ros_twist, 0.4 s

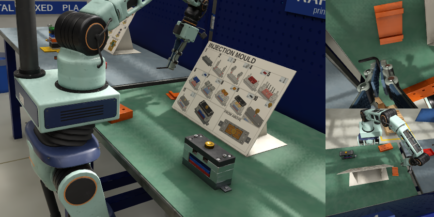R 545 293 130, -35 4 -93, -13 -99 0, 5. Base. Camera -324 -923 548, 53 76 -39, 84 -54 8

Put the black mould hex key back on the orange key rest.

twist: {linear: {x: 0.070, y: -0.150, z: -0.168}, angular: {x: -0.01, y: 0.00, z: -0.18}}
gripper: {position: 0.000}
cmd_vel: {linear: {x: 0.000, y: 0.000}, angular: {z: 0.000}}
